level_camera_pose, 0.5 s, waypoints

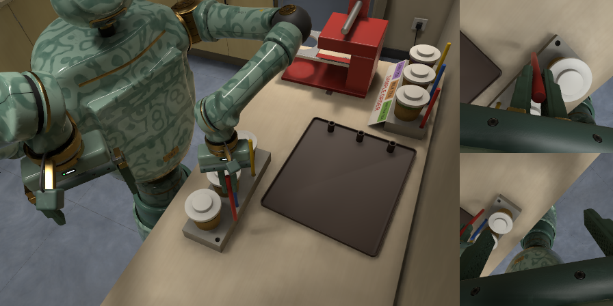R -266 465 305, -1 100 0, -91 -1 -43, 110. L -75 696 475, 1 98 -19, -100 0 -7, 11. Base. Camera 936, -8 77 64, 99 11 0
R434616326499600500409499457110 L481674369501598481400500493011 B500500500

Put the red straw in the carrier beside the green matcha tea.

R434616326500600500409500457110 L468681359501598481400500493009
